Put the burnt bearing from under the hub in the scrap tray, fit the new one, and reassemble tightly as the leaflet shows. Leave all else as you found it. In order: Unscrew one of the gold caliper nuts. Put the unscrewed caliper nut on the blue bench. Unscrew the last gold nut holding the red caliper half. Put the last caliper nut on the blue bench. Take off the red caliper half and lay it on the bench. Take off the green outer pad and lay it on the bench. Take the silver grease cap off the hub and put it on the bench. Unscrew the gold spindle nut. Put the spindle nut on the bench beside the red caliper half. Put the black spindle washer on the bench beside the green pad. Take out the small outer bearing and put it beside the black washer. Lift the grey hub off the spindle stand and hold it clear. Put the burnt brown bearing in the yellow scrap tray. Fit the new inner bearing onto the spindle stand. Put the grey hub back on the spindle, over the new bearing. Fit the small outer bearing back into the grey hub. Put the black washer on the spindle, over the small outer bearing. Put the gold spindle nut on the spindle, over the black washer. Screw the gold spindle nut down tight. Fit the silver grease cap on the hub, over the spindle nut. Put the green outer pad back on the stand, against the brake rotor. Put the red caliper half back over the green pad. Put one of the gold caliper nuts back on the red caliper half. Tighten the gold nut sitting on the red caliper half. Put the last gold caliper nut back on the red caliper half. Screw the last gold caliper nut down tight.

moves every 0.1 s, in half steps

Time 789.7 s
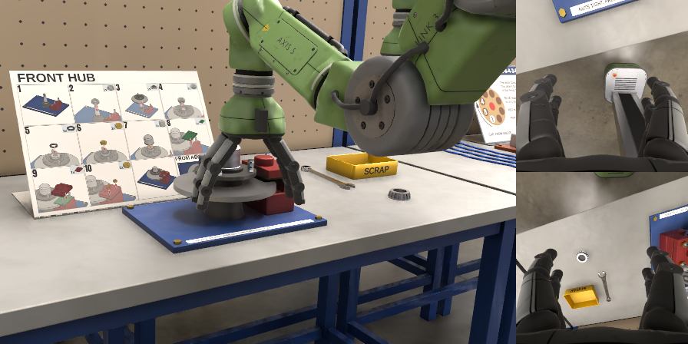C514 R571529545500600500405500468126t518426647i518574647m482574647r482426647e603482477 L496556455500600500595500532126t518574647i518426647m482426647r482574647e535512391

R502498498 L502498498t500499500i500501500m500501500r500499500
L504498501500516500500t500494500i500506500m500506500r500494500
L509498505500540500500t500488500i500512500m500512500r500488500
L513496508500560500500t500489500i500512500m500512500r500488500
L518496509500570500500t500491500i500511500m500511500r500489500
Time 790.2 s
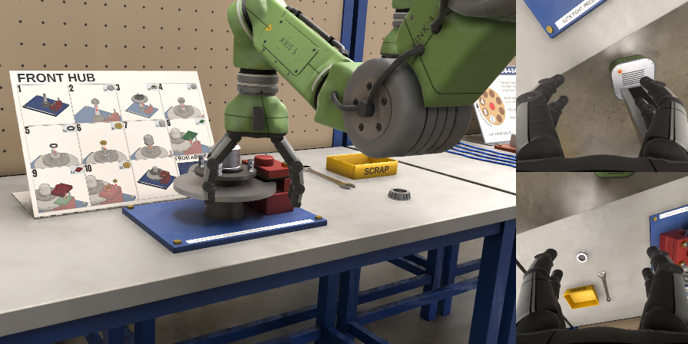C514 R571529545500600500405500468126t518426647i518574647m482574647r482426647e603482477 L498555457500600500600500500108t518562647i518438647m482438647r482561647e535513392

L518496509500574500500t500494500i500511500m500511500r500489500
L518494509500576500500t500495500i500511500m500511500r500489500e497500507
L518494509500576500500t500495500i500511500m500511500r500489500e497496507
L516496512500576498500t500493500i500511500m500511500r500489500e497494507
L516496512500576498500t500492500i500511500m500511500r500489500e497496507
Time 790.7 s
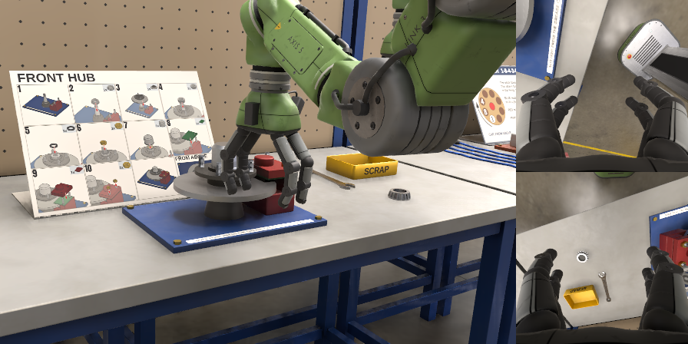C514 R571529545500600500405500468126t518426647i518574647m482574647r482426647e603481477 L503554460500600499576500436082t518552647i518454647m482454647r482546647e535513393

L518496511502576500500t500491500i500512500m500512500r500488500
L518496509502574500500t500491500i500512500m500512500r500488500
L518496509500574500500t500491500i500512500m500512500r500488500
L516496510500576500500t500492500i500512500m500512500r500488500
L516494510500576500500t500490500i500512500m500512500r500488500
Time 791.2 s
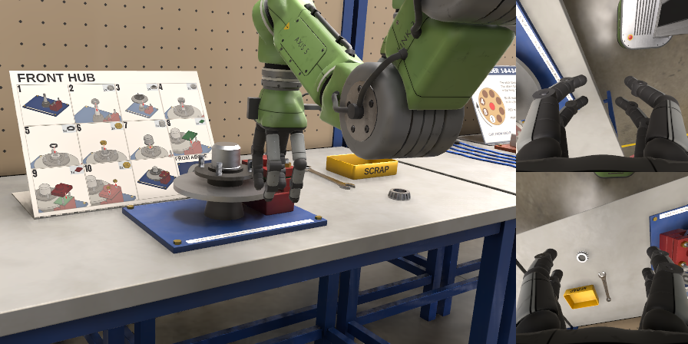C514 R571529545500600500405500468126t518426647i518574647m482574647r482426647e603481477 L507553463500600500517500401051t518539647i518472647m482472647r482528647e534514395

L518494509500576500500t500488500i500511500m500511500r500489500
L518496511500576500500t500488500i500506500m500506500r500494500
L518496509500574500500t500487500i500504500m500504500r500496500
L516496510500574500500t500494498i500509497m500509497r500491497
L518494509500576498500t500481493i500529487m500529487r500471487
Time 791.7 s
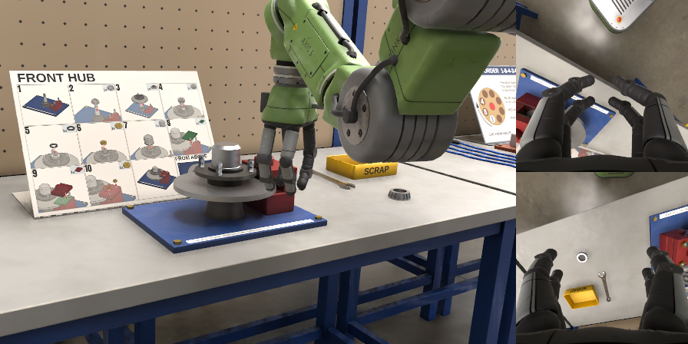C514 R571529545500600500405500468126t518426647i518574647m482574647r482426647e603481477 L511552466500600500449500414022t518522646i518484646m482484646r482516646e534516397

L518496509500576498500t500497500i500499500m500499500r500501500
L516496512500576500500t500490497i500510496m500510496r500490496
L516496512500574500500t500506503i500484506m500487504r500513504
L518494509500574500500t500504502m500491503r500509503
L518496509500576500500
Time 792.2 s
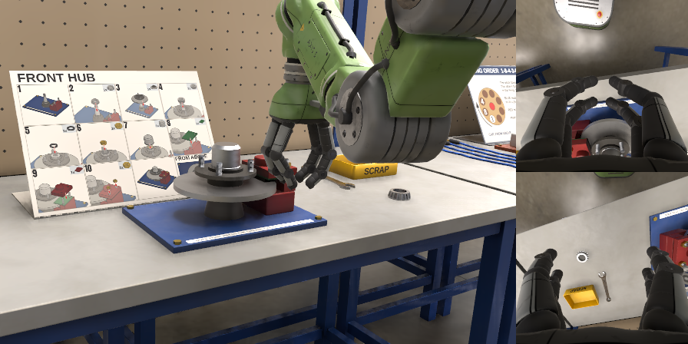C514 R571529545500600500405500468126t518426647i518574647m482574647r482426647e603481477 L515551470500600500406500467018t518518646i518484646m482484646r482516646e533517400

L516496510500576500500
L516494510500576500500
L518494509500574500500
L518494509502574500500
L518496509502576500500
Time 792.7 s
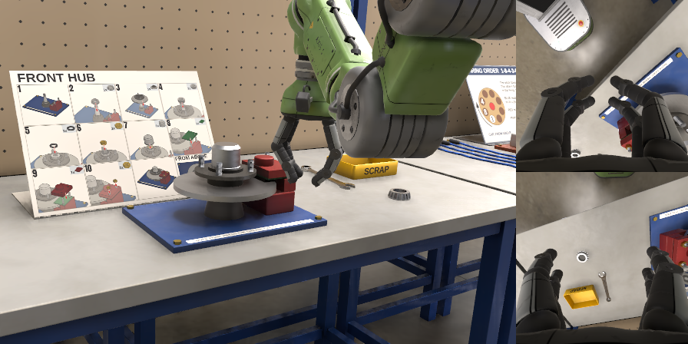C514 R571529545500600500405500468126t518426647i518574647m482574647r482426647e603481477 L520551473500600500407500536022t518519647i518481646m482481646r482519646e533516402

L516496510500576500500
L516496510500576500500
L518494509500576500500
L518494509500576500500
L518496509500574500500
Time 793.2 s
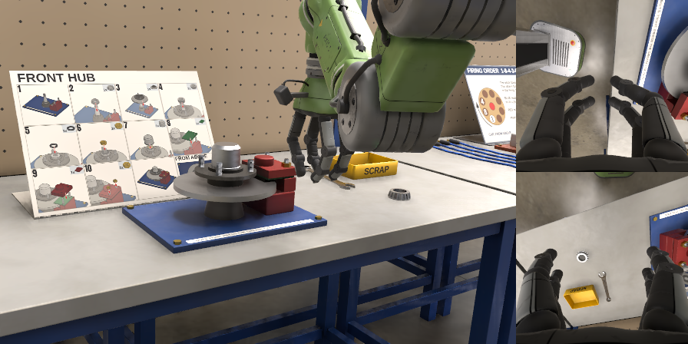C514 R571529545500600500405500468126t518426647i518574647m482574647r482426647e603481477 L524550476500600499452500588022t518519647i518481646m482481646r482519646e534515405

L516496512502574500500
L516496510502576500500
L516494510500576500500
L518494509500576500500
L516494510500568500500
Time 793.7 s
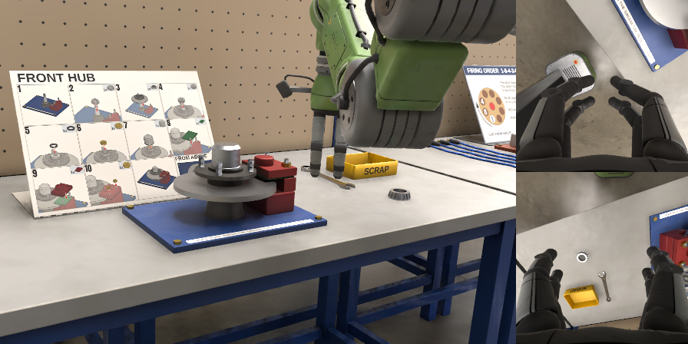C514 R571529545500600500405500468126t518426647i518574647m482574647r482426647e603481477 L528549480500600500519500598022t518519647i518481646m482481646r482519646e534514408

L513496506500558500500
L509496503500540498500
L504498501502518498500
hold
hold
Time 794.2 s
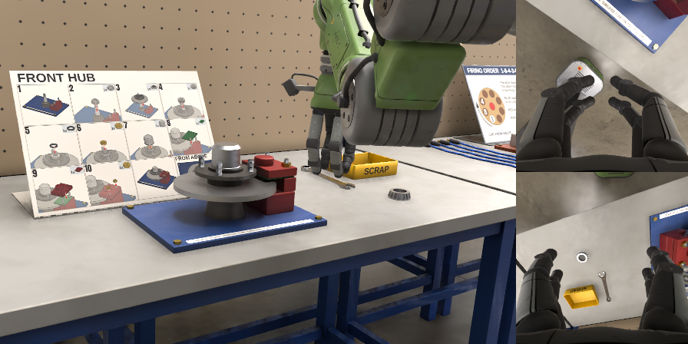C514 R571529545500600500405500468126t518426647i518574647m482574647r482426647e603481477 L530548481500600500542500591022t518519647i518481646m482481646r482519646e535514409

hold
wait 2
L501498496
hold
hold
L499496496
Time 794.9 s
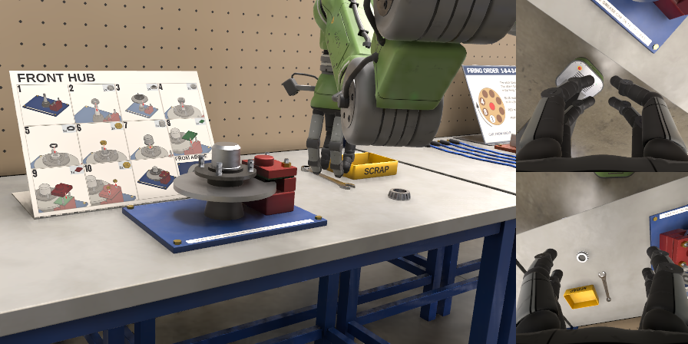C514 R571529545500600500405500468126t518426647i518574647m482574647r482426647e603481477 L530548480500600500541500591022t518519647i518481646m482481646r482519646e535514408

B503501504
B512505513
L500500500 B523510525
B533515537
B540519545
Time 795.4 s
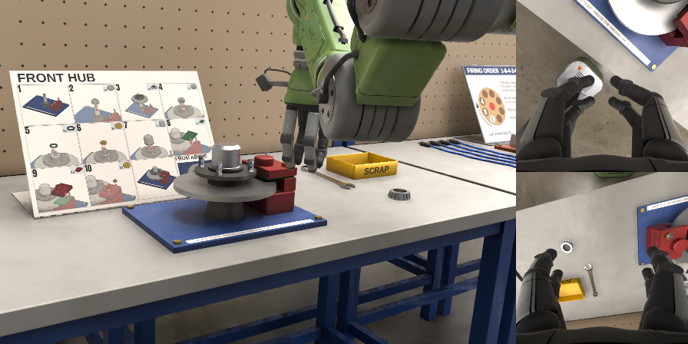C514 R551528551499600500408499460126t518426647i518574647m482574647r482426647e591481485 L515547483500600501534500594022t518519647i518481646m482481646r482519646e527513412

B544521550
B545522551
B542520547
L507494491500500502500 B535517540
L509494491 B526512531
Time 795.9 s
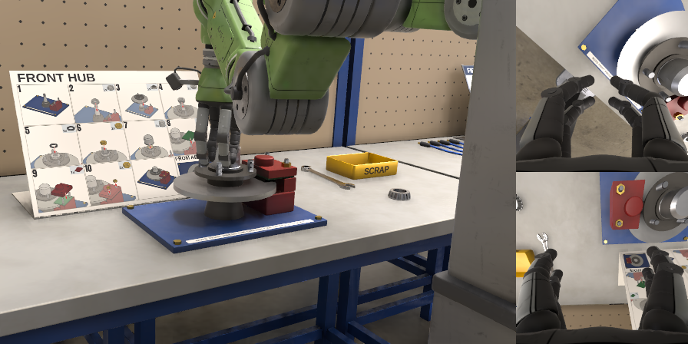C514 R504529560501600500416500445126t518426647i518574647m482574647r482426647e557481500 L481548486500600500517500599022t518519647i518481646m482481646r482519646e506513417

R511492492 B516507519
hold
hold
hold
hold
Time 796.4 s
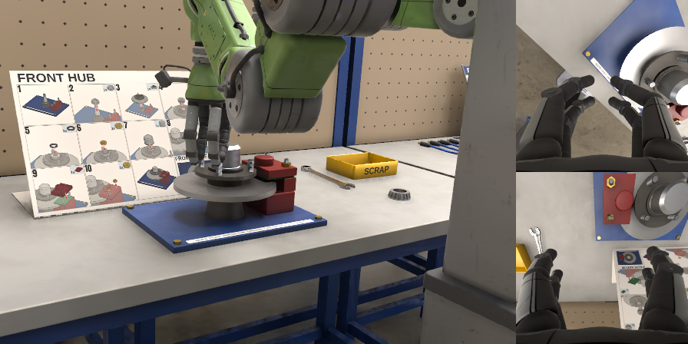C514 R501528559500600500418500443126t518426647i518574647m482574647r482426647e550481502 L479548485500600500515500599022t518519647i518481646m482481646r482519646e502513417

hold
hold
hold
hold
hold
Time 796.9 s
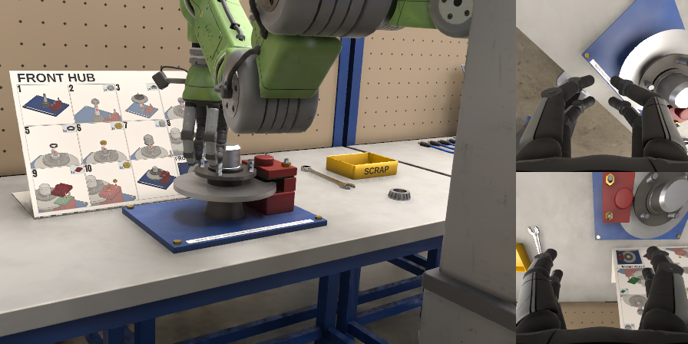C514 R499529560500600500418500443126t518426647i518574647m482574647r482426647e550481502 L477548486500600500515500599022t518519647i518481646m482481646r482519646e502513418

hold
R516500498500504500500t500502500i500499500m500499500r500501500
R528504498500508500500t500507500i500493500m500493500r500507500 L500496500
R552512498500512500500t500512500i500488500m500488500r500512500 L500482500
R572518497500518500500t500511500i500489500m500489500r500511500 L505468503
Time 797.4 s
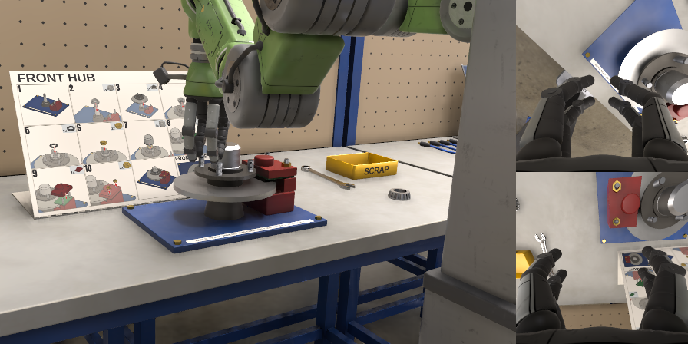C514 R508530559500600500414500449113t518436647i518564647m482564647r482436647e554484501 L478546486500600500515500599022t518519647i518481646m482481646r482519646e502512418

R590522496500522500500t500509499i500490499m500490499r500510499 L519464515
R601524496500524500500t500506500i500489500m500489500r500511500 L536466533e502458524
R603526496500526500500t500504500i500489500m500489500r500511500 L554478558e504458540
R601528496500526498500t500505500i500488500m500488500r500512500 L567490577e507462556
R601528498500526498500t500507500i500489500m500489500r500511500 L572496586502502500500e510470565
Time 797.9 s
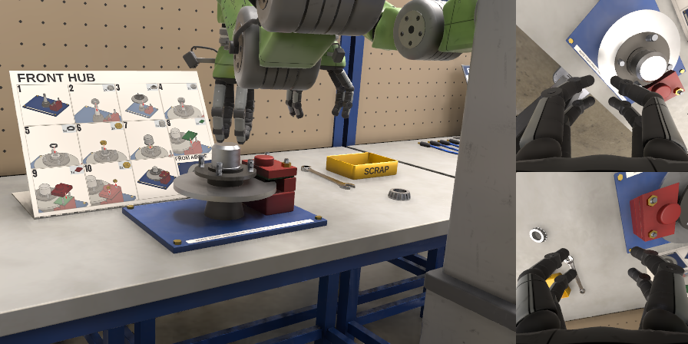C514 R534537559499600501405500470086t518446647i518548647m482548647r482452647e568493494 L490540500500600499515501599022t518519647i518481646m482481647r482519646e503501426

R601528498500526498500t500508500i500489500m500489500r500511500 L573498588
R595526497498524498500t500508500i500488500m500488500r500512500 L575498587
R587522497498522498500t500509500i500488500m500488500r500512500 L576496583
R572518495500520498500t500509500i500488500m500488500r500512500 L571496578
R558514495500516498500t500509500i500488500m500488500r500512500 L562502569
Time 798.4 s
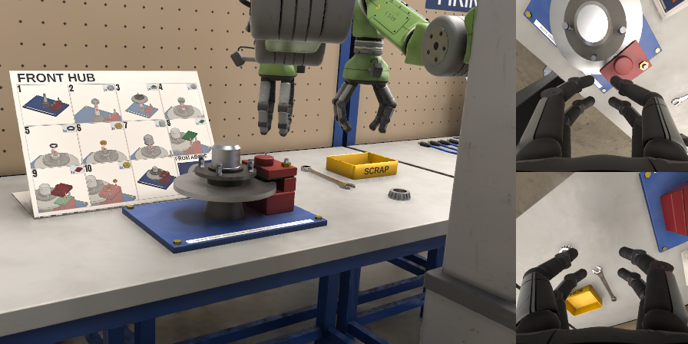C514 R556543559499600500400499490056t518459647i518531647m482531647r482469647e579498488 L509540523499600499516501599022t518519647i518481646m482481647r482519647e508495446

R540510496500510498500t500511500i500488500m500488500r500512500 L544516550
R524506496500506498500t500512500i500493500m500493500r500507500 L527532530
Rt500512500i500494500m500494500r500506500 L510534513
Rt500512500i500496500m500496500r500504500 L502526502502502500500
Rt500505499i500491498m500491498r500509498 L499512496
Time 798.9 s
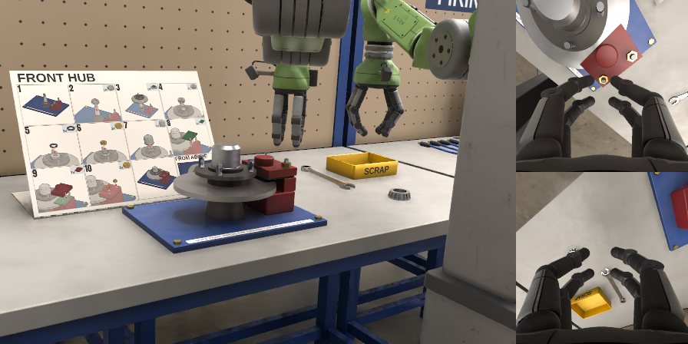C514 R561545559500600500400500494027t518477647i518520647m482520647r482480647e581500486 L514547529500600499517501599022t518519647i518481646m482481647r482519647e510495453

Rt500518494i500472488m500472488r500528488 L499504496502500500500
Rt500503500i500501500m500501500r500499500
R502498498t500512496i500488495m500488495r500512495
Rt500495503i500515506m500512505r500488505
Rt500496502i500510503m500509503r500491503
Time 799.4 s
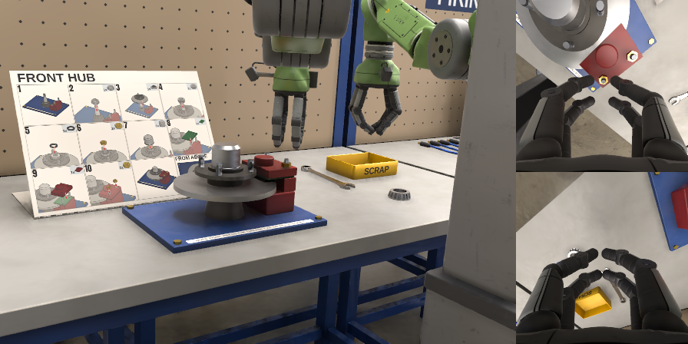C514 R561545559500600500400500494009t518486645i518511644m482511644r482489644e581500486 L514547529500600500517500599022t518519647i518481646m482481647r482519647e510496452

hold
Ri500505501
hold
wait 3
R499498494
L497498496
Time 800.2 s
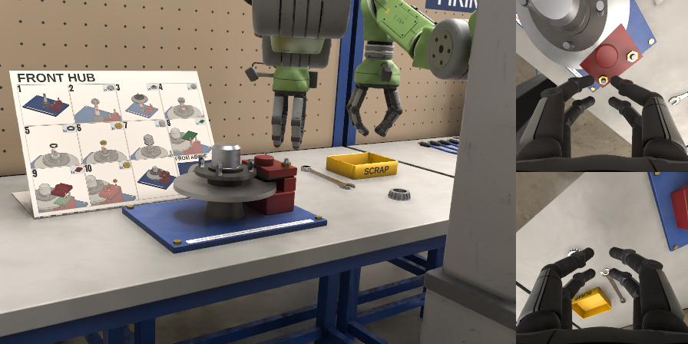C514 R561545559500600500400500494021t518481647i518519646m482519647r482481647e581500486 L514547529500600500517500599022t518519647i518481646m482481647r482519647e510496452

hold
hold
hold
L499512496
L499526496
